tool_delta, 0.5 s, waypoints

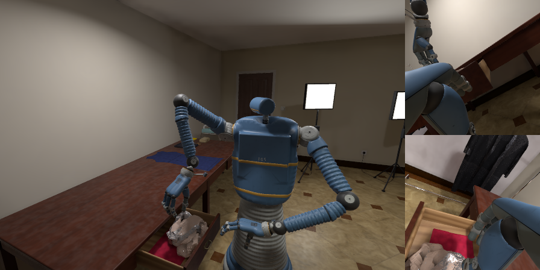R -156 735 1121, 0 100 0, -73 0 -69, 48, tips 26 38 198, 37 112 200, 7 112 199, -22 112 193. L 210 979 1175, -52 84 16, 80 55 -24, 154, tips 26 18 196, 37 -167 199, 7 -168 199, -22 -169 194. Camera 1638, 0 22 98, 100 1 0

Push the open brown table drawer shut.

R500500500500500500501t500500500i500499500m500500500r500500500 L511438540499500500500t500500500i500500500m500500500r500500500
